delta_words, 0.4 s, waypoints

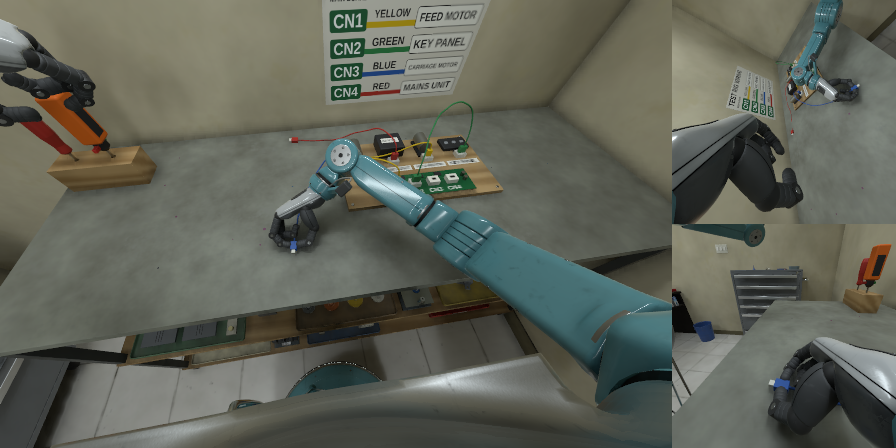R -93 447 237, -4 76 -65, -100 0 6, 2, tips 18 34 106, 20 58 108, 7 44 71. L -344 158 272, -21 93 31, -83 0 -56, 14, tips 17 -26 106, 18 -67 108, 6 -44 74. Base. Camera 1250, 0 83 56, 100 0 0

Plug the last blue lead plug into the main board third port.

R right 6 up 26 away 16 cw 1 close 2t500506497i499493496m500500495 L up 1 tipaway 0 open 1t499500501i500499500m500500500 B500501500
